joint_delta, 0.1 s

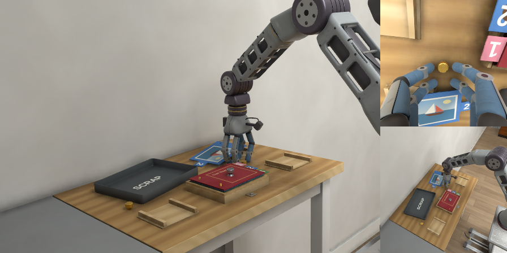R joints 8 36 92 1 51 -105, 897 -78 20, 1 1 -100, -13 99 1, 34, tips 19 -25 146, 18 25 146, -18 21 146, -18 -21 146. Torso joints 374. Base. Camera -68 998 492, 72 -65 -24, -68 -73 -6

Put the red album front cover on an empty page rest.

R500500500500500500499t500501500i500500500m500503501r500496501 B500500500
